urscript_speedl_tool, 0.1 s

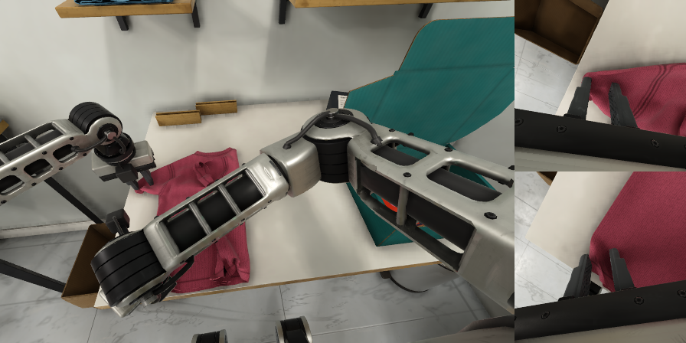R -192 446 118, -27 94 21, 61 0 79, 26. L -295 450 341, -5 99 13, 93 0 38, 26. Base. Head -8 50. Camera 1248, 0 77 64, 100 0 0

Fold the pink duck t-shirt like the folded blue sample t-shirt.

speedl(in_tool([0.000, 0.000, 0.000, 0.00, 0.00, 0.00]), a=5) # right
rq_move(194) # right
speedl(in_tool([-0.002, 0.002, 0.015, 0.00, 0.00, 0.00]), a=5) # left
rq_move(195) # left
set_base([0.000, 0.000, 0.00])
set_head([0.00, 0.00])
